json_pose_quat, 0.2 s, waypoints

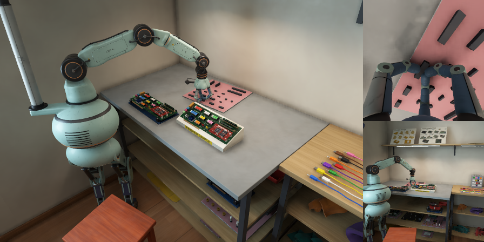R 100 -647 7, 0 1 -100, 67 -74 0, 8, tips 0 -16 132, 6 8 129, -6 8 129. Base. Camera -1304 -470 805, 83 -2 -55, -7 -100 -6
{"arm": {"position": [0.100, -0.647, 0.007], "rotation": [0.003, -0.934, -0.358, -0.001], "gripper": 0.008, "thumb": [0.000, -0.016, 0.132], "index": [0.006, 0.008, 0.129], "middle": [-0.006, 0.008, 0.129]}, "base": [0.000, 0.000, 0.000]}

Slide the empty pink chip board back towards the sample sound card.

{"arm": {"position": [0.101, -0.647, 0.008], "rotation": [0.003, -0.935, -0.354, -0.001], "gripper": 0.000, "thumb": [0.000, 0.002, 0.120], "index": [-0.008, -0.005, 0.115], "middle": [0.009, -0.005, 0.115]}}
